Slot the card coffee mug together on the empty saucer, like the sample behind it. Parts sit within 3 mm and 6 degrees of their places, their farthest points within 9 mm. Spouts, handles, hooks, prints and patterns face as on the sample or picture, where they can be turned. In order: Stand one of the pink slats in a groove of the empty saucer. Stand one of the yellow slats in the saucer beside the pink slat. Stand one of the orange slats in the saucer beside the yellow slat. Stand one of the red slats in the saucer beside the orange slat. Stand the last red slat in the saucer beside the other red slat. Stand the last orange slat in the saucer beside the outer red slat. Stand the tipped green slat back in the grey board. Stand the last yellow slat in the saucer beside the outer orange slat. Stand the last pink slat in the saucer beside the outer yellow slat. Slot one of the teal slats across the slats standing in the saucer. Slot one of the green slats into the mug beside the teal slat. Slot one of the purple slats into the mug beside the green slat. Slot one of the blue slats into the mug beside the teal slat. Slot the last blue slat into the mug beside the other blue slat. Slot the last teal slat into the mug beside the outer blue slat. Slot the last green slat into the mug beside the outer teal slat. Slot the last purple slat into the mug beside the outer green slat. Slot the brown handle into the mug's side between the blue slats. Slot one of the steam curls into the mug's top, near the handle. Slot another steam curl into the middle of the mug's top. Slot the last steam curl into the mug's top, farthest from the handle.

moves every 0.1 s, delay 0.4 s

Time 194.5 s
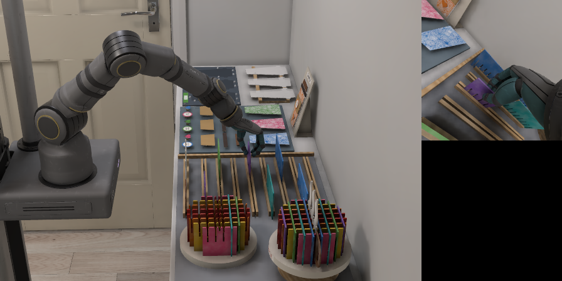C528 R525726656500600500600500503002t513531604i518546604m504546604e449636610

Rt499507499i499495498
Rt499508498m500496498
Rt500509497i500497498
hold
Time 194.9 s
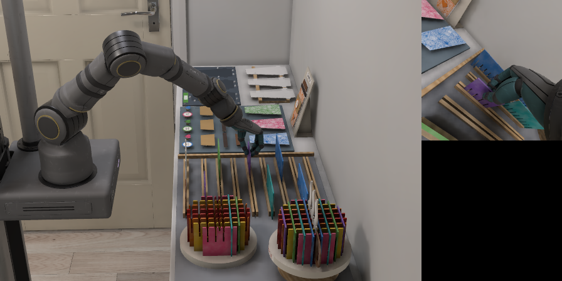C528 R525726656500600500600500503000t513532605i517544605m504544604e449636610

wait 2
R500490499t499501499i500499500m500499499
R500479499t499501498i501498500
R500463498i501497500e484488495
R499453494t499504497i500496499m501498498e479485492
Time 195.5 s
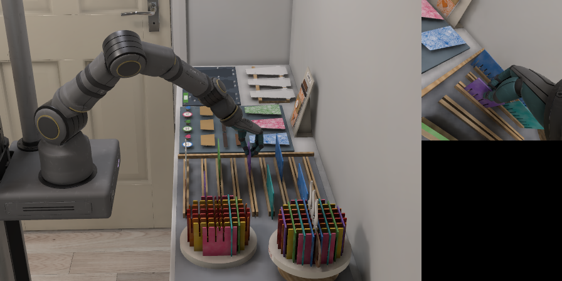C528 R525726656500600500600500503000t512533605i517544604m503544604e449636610

R498452479t500506498i500496498e472484486
R497457461t500508498i499498498e467483482
R495466445e464486478
R494474436e465489475
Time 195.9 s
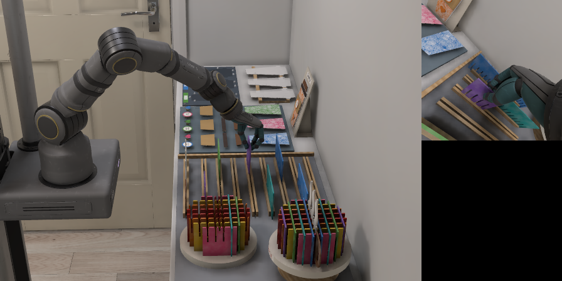C528 R525718656500600500600500503000t512531604i518543605m504544604e445633609

R494480431e467494472
R494483429e469499469
R494485428e471505466
R494487427
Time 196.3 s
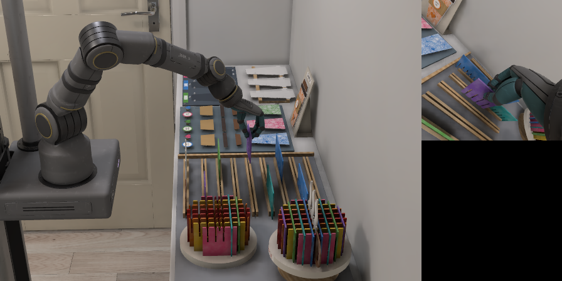C528 R523705639500600500600500503000t512532604i518544604m504545603e434628602

R494490427
R494492427
R494494427
R494496427
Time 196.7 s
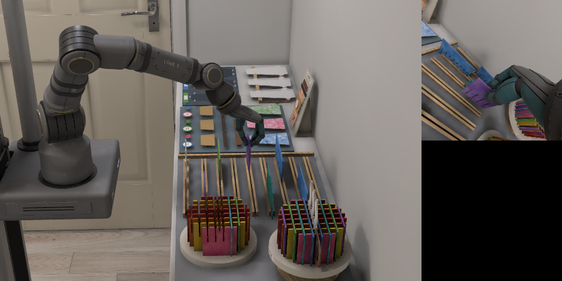C528 R521700617500600500600500503000t512533604i518544604m504545603e425628592

R494498429e483525467
R494500434
R495501446500499500500
R497501459
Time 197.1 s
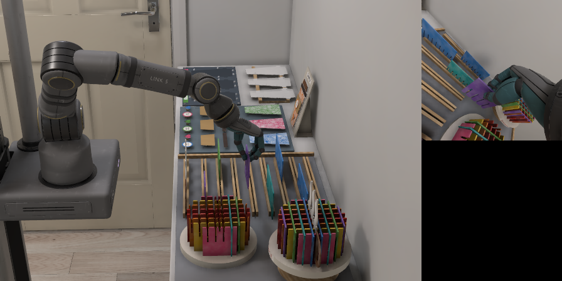C528 R520698597500600500600500503000t512533604i518544604m504545603e418634581

R498501475
hold
hold
hold
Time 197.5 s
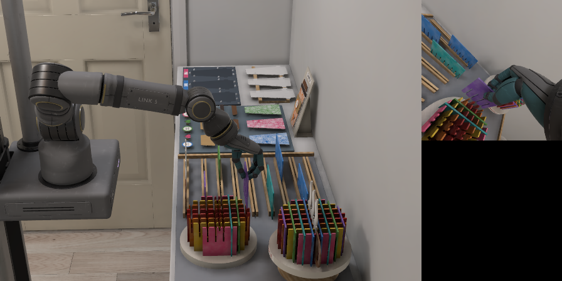C528 R518698577500600501600500504000t512533604i518544604m504545603e415641573

hold
hold
hold
hold
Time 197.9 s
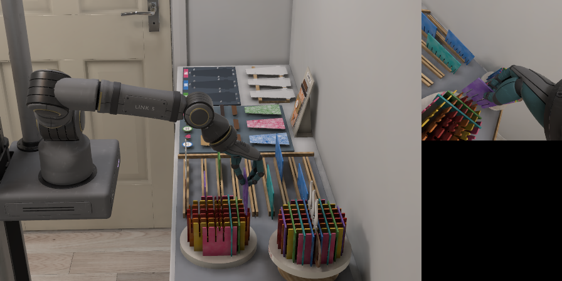C528 R518699575500600500600500504000t512533604i518544604m504545603e414642572

R501499501
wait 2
R500502501500501497500
R499504501501502494500
R498507501501502492500
R498509501501502493500
R499507500501501495500
hold
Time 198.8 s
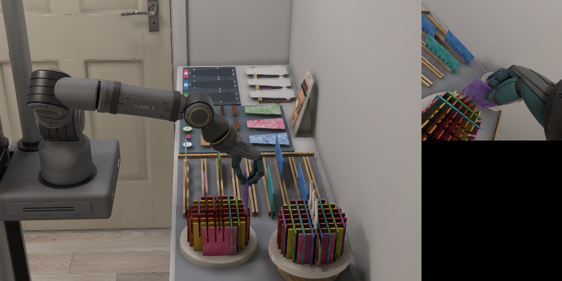C528 R518699575504600501600496503000t512533604i518544604m504545603e413642572

hold
hold
hold
R500501501
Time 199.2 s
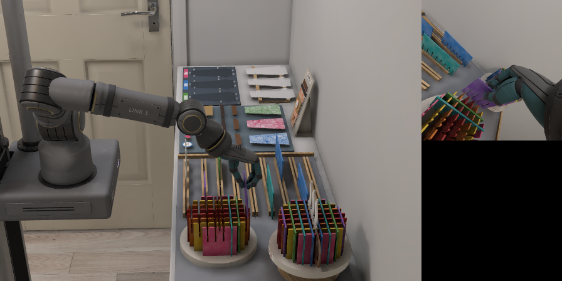C528 R518701576509600502600491501000t512533604i518544604m504545603e411641572

R500502501
R500506500500499500500
R500510500
R501515500
R501518500
R501519500
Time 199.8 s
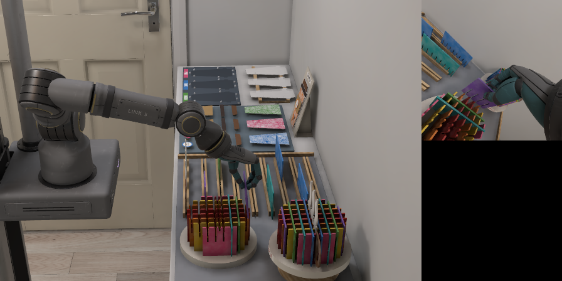C528 R518702576509600502600491502000t512533604i518544604m504545603e411642572

R500519500t499501501i500499500m499499501
R500514501t500501501i500498500m498498501
Rt500502501m498497501
Rt501504500i500497500m499496501
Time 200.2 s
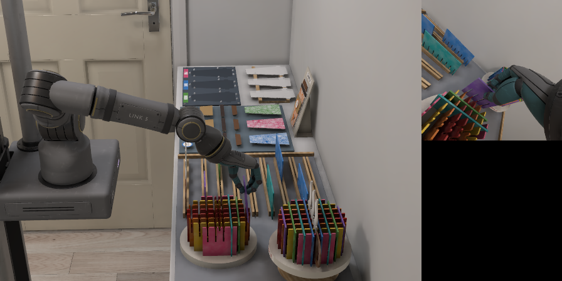C528 R518707576509600502600490502000t512533604i518544604m504545603e412642571

Rt501506498i500496499m500497499
Rt502508497m502497498
hold
hold
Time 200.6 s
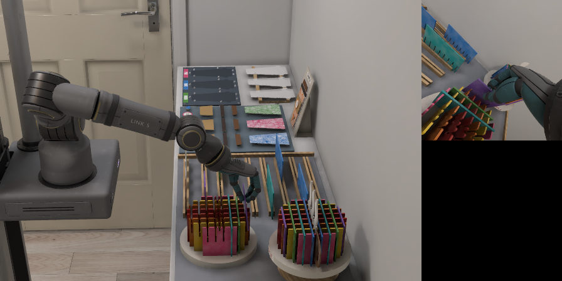C528 R518710576510600502600490502000t511531606i518544605m502544605e413643571

R501500500
R501500500499499501500
R502501500499498501500
R502501500499498501500t500503499i499501499m499501498
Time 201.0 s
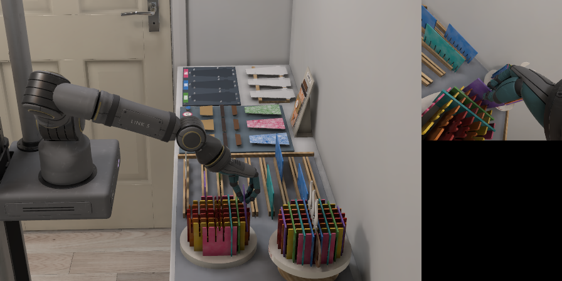C528 R518710576509600502600490502000t512532605i518544605m504543605e413643571

R501504501499498501500t500504498i499504500m499502498
R501507501t500505498i498504500m499503498
R501510501499499502500t501506497i499501499m500501498
R502511500500499503500t501505498i500497499m500498500
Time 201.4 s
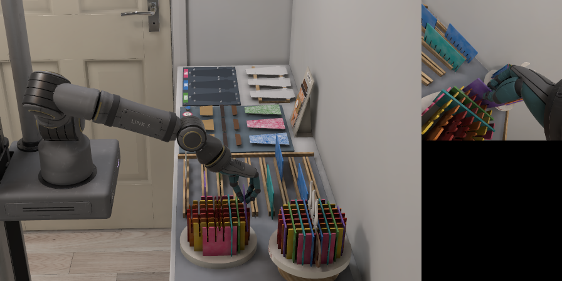C528 R518711576509600501600491504000t512531605i518544605m504544604e413643571

R502511500500500505500t501504499i501493498m501495501
R502510500500500506500
hold
R501506500t499499501i500496499m500498499
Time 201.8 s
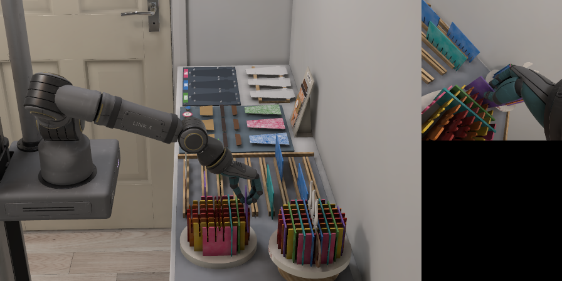C528 R518712576507600500600493505000t512535603i516548604m503547602e414644571

R500505500i500495499
Ri499493499
Rt500504500i499493498m500500499
Rt500507499i499494499m500501500
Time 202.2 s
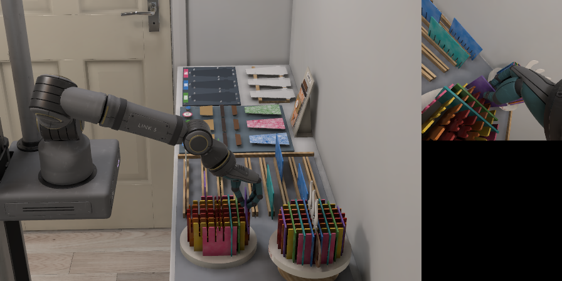C528 R519714576503600500600497505000t513533604i518545604m504544604e417645570

Ri500497499
Rt500503499i500499499m500500501
R500500500t500499499i500501499
R501499500t500498500i500501500m500501500
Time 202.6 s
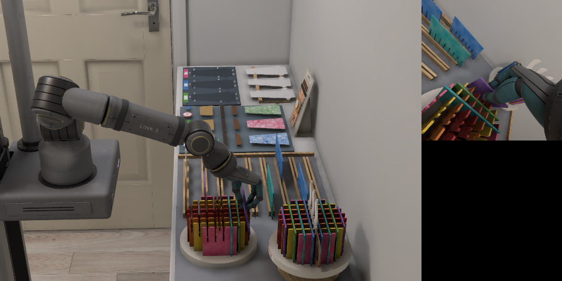C528 R518715576502600500600498505000t512530606i517542605m503543603e417645570

R501497500t500497500i500502500m500502500e498503497
R501491500t500497500i500503500m500503500e497501498
R500485500t500495499i500506500m500505500
R500481498500501501500t501498499i500506500m500505500
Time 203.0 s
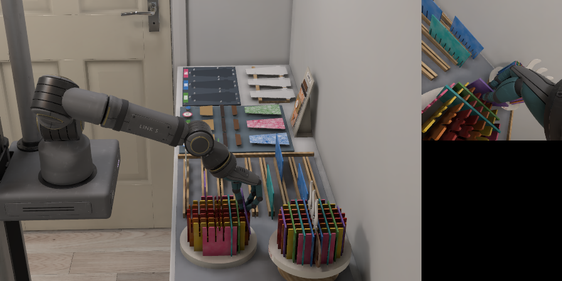C528 R518715576502600500600498505002t512529606i517543604m503544604e417645570

R500481496500502502500i500505501m500504501
R500486496t501501500i500503501m500503502
Rt500502500m500502501
Ri500501500
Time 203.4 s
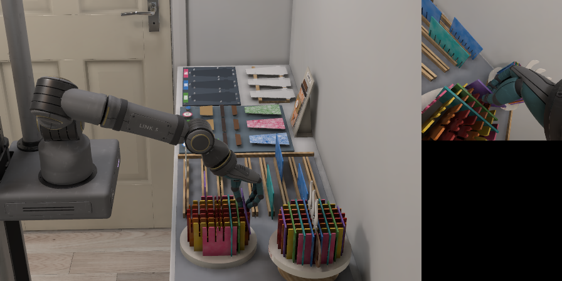C528 R518713576502600500600498505009t512525605i517547604m503547604e416645570

Rt500503499
hold
hold
hold
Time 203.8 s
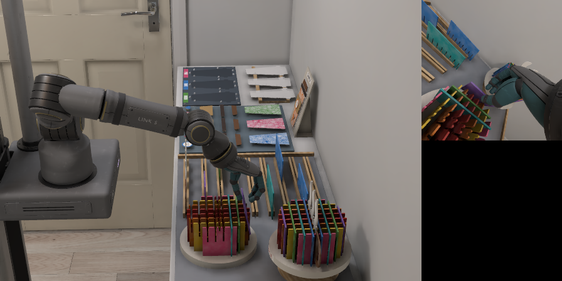C528 R518709575500600500600500503013t512525605i517551605m503551605e416644571

hold
Rt501502499
hold
hold
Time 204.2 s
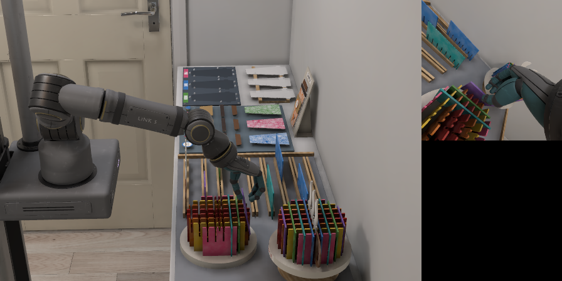C528 R518709575500600500600500503012t513527604i517551605m503552605e416644571

Rt500502500
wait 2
R501506501t500501500
R501513501
R501518501
R500518501t500501500
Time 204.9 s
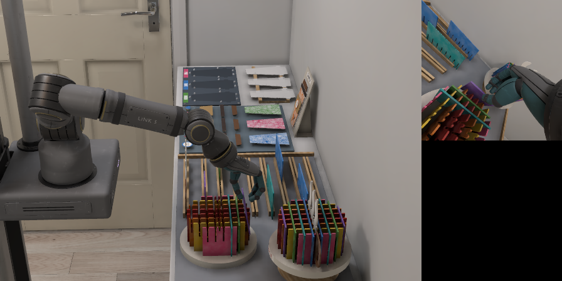C528 R518708575500600500600500503011t513527604i517552605m503552605e416644571

R500513501499500500500t500500501
Rt500499500
hold
hold
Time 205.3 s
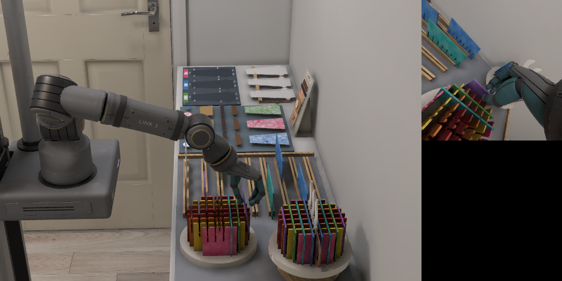C528 R518714575500600501600500503011t513528604i517552605m503552605e417645570

hold
hold
Rt500504500i500496500m500496500
hold
Rt500504500i500495500m500496500
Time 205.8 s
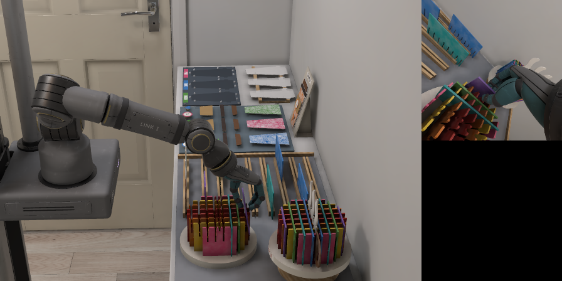C528 R518715575500600500600500503012t513527604i517552605m503552605e417644571

Rt500504500i500495500m500495500
Rt500501500i500495500
Rt500499500i500495500m500495500
Rt500501500i500499500m500501500
Rt500502499i500500499
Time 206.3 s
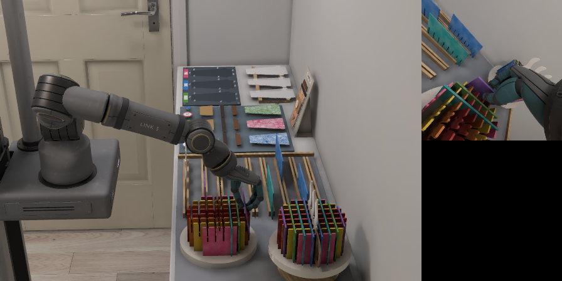C528 R518715575500600500600500503002t513531605i517546605m503546605e417644571

R500502500i500501499
R501505500i500502499
R501507500
R501509500t500502500
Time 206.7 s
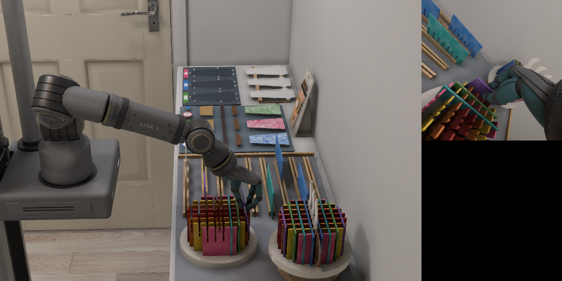C528 R518715575500600500600500503002t513530605i517543606m503545605e417644571

R501508500
hold
R500504500
hold
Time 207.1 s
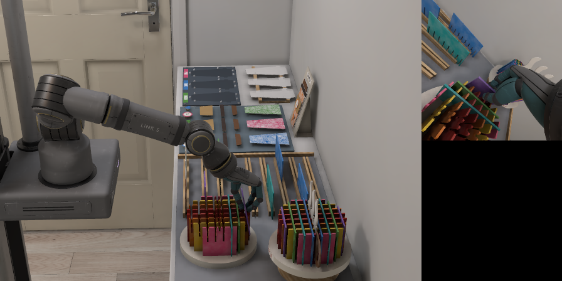C528 R518716575500600500600500503002t513531604i517545605m503546605e418645571

hold
R499505500
R500507500501500501500
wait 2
R499506500
hold
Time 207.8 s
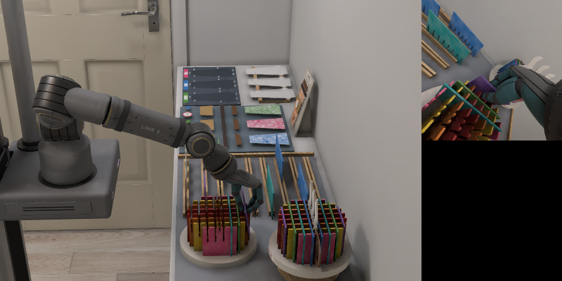C528 R518717575501600500600499503002t513531605i517545605m503545604e418645571

hold
Rm500501502
R501500500500500500500
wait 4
R500504500500500501500
R499507501
R498507501
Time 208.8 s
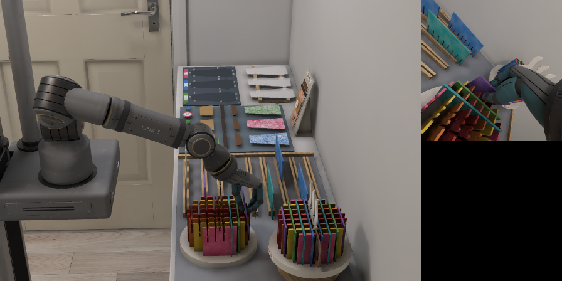C528 R519717575501600500600499503002t513530605i517545605m504544604e418645570

hold
hold
hold
R499508500501500502500
R499510500
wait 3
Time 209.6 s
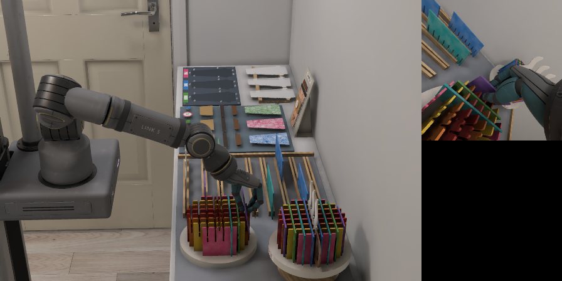C528 R519717575501600500600499503002t513530605i517545605m504545603e418645571

R501500500500500500500
hold
hold
hold
hold
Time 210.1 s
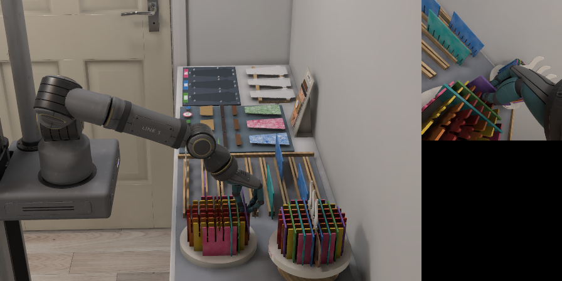C528 R519717575501600500600499504002t513530605i517545605m504544603e419645570

R501500500
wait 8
R500504500500500501500t500502499m500503501
R498508501501500502500t500500499i500504500m500505501
R498510501t500498500i500506501m500508502
Ri500506501
Rt500498500i500505501m500509504
Rm500510505
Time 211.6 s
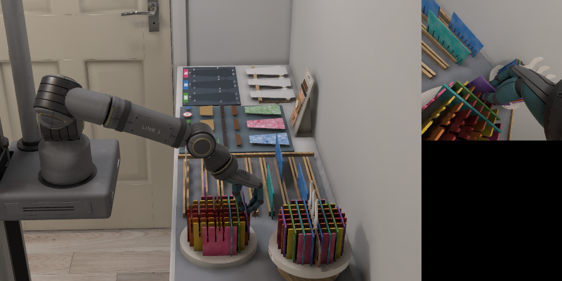C528 R519717575501600500600499504002t513529605i517545605m504544603e419645571

Rt500498500m499511506
Rt500498500m499512506
R499503500i500499500m499513507
R499497500m500514507
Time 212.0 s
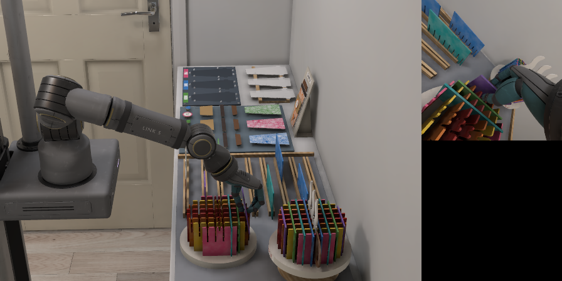C528 R519718575500600500600500504009t513528604i517552606m504546601e419645570

R499493500m500515507
R500490501500501501500t500498500m500516507
R501491501t500499500m499513505
Rt500501500m500498499
R501496500t500501500m500491497
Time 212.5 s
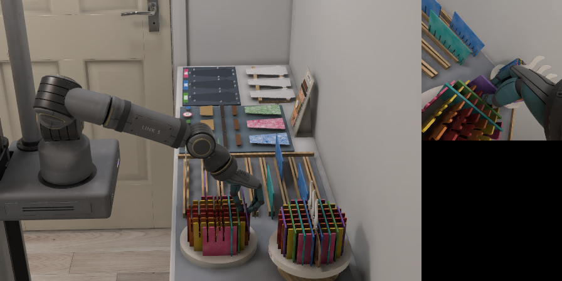C528 R518717575499600500600501504012t513527604i517552606m504551605e418645571

Rm500490496
hold
hold
Rt500503500i500495500m500496500
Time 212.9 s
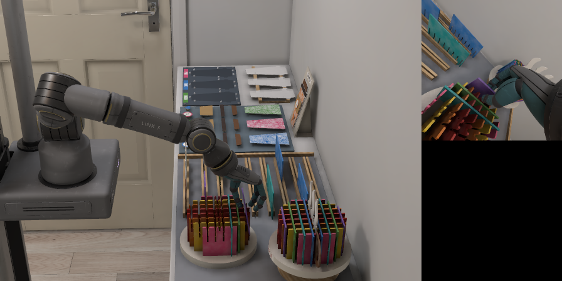C528 R518714575499600500600501503014t513527604i517551606m503556607e418644571

R500500500t500504500i500494500m500495500
Rt500504500i500493499m500495500
Rt500504500i500493499m500495500
Rt500501500m500495500
Ri500498500m500497500
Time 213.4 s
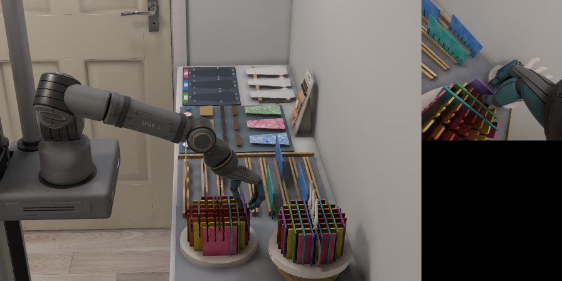C528 R518714575499600500600501503009t513528604i517549606m503551605e418644571

Rt500505498i500498499m500500499
Rt501510497i500496498m500500499
hold
Ri499495498m501498499
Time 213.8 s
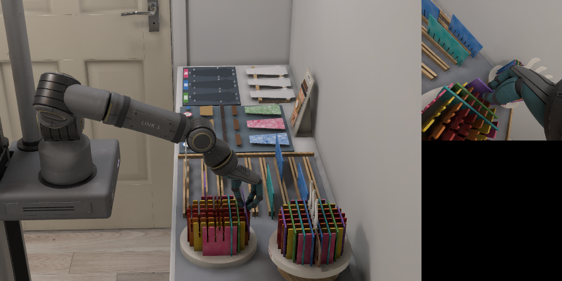C528 R518714575499600500600501503001t513530605i518543606m503545605e418644571

hold
Ri499494498
R501501500m500498499
R501504500
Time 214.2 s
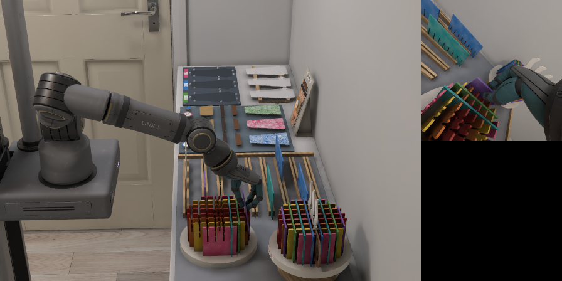C528 R518714575499600500600501503000t513532604i517543605m504545605e418644571

R500508500
R500511500
R500513500
R501513500
R500511500
R500510500m500501501
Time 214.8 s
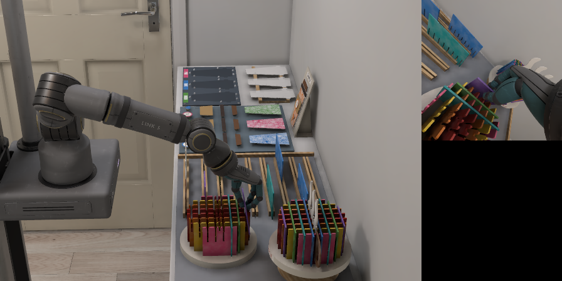C528 R518715575499600500600501503000t513532604i517543605m504544604e418644571

hold
hold
hold
R499507500t500506498i500497499m500500501
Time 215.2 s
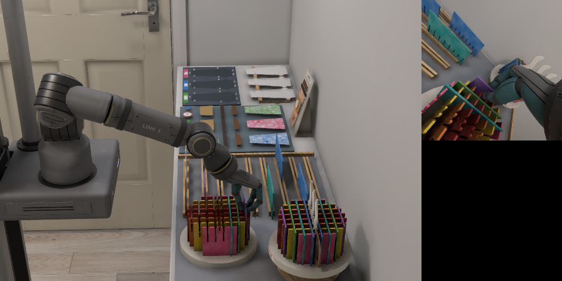C528 R518717576500600500600500503000t513531604i517542605m504543603e419644571

R499505500t500501500i500499500
R499503500t500499500i500501500m500501500
R499501500t500499500i500502500m500502500
R499500500t500498500i500503500m500503501
R499498500t500498500i500504500m500504501
R500498500t500496500i500509500m500507502
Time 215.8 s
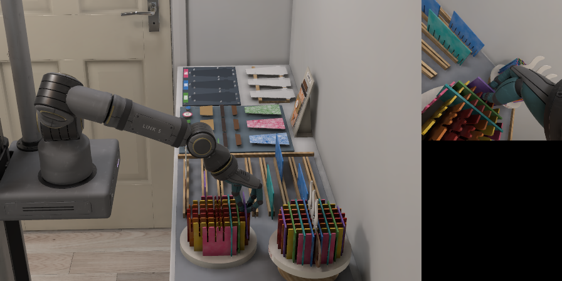C528 R518718576499600500600501503000t513530605i517542605m504543602e419644571

Rt500497500i500510500m500510502
Rt500498500i500509500m500510503
Ri501503500m499509502
Rm499507502
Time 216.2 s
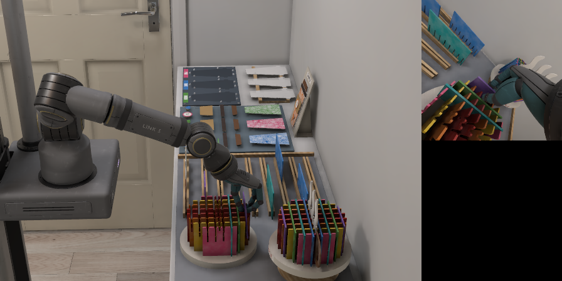C528 R518717576499600500600501503006t513528605i517546605m504546603e419644571

Ri500498500m500499500
Rm500496500
hold
R500498500t500499500
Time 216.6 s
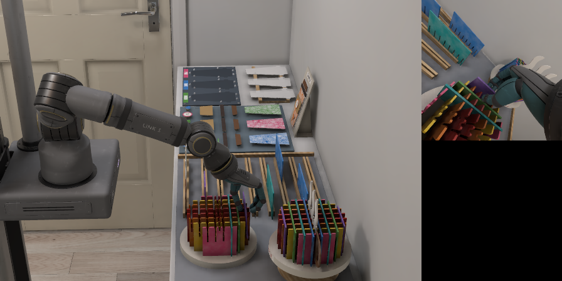C528 R518717575499600500600501503017t513526605i518554605m503557605e419644571

R500492500m500499500
R500485500500499499500
R500480500
R500480500e493498500
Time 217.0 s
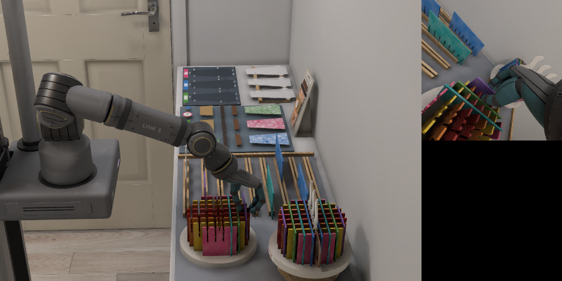C528 R518717575499600500600501503014t513526605i517552605m503553605e419644571

R500485500t500501500e495499500
Re497500499
hold
hold
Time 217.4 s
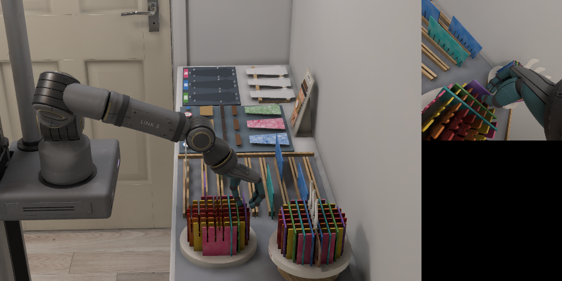C528 R518711575500600500600500504015t513525605i517552605m503553605e417643572

hold
Rt500503500i500499501m500497500
Rt500505500i500496501m500495500
Rt500505500m500495500
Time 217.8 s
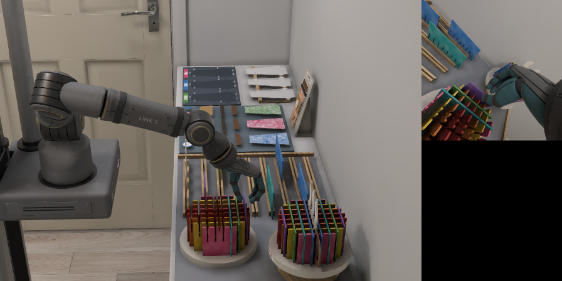C528 R518710575500600500600500504014t513526605i517552605m503553605e416643572

Rt500505500i500493500m500494500
Rt500505500i500493500m500494500
Rt500505500i500493499m500494500
Rt500502500i500496499m500499500
Rt500502499i500497499m500499499
Rt500502499i500497499m500499499
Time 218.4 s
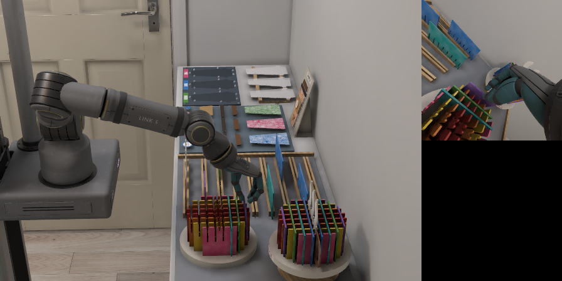C528 R518710575500600500600500504001t513533605i517546606m503546606e416643571

hold
R500501500
R500505500
R500510500499500499500
R500515500
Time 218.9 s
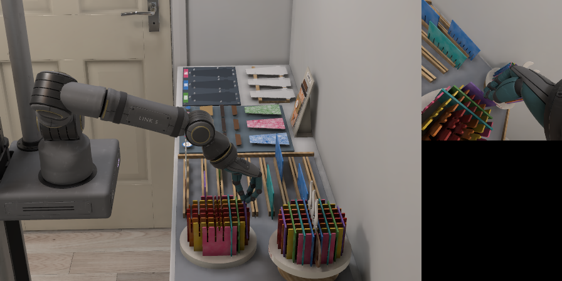C528 R518710575500600500600500504000t513534604i518543606m503542605e416643571

R500517500
R500519500
R500518500
R500514500
hold
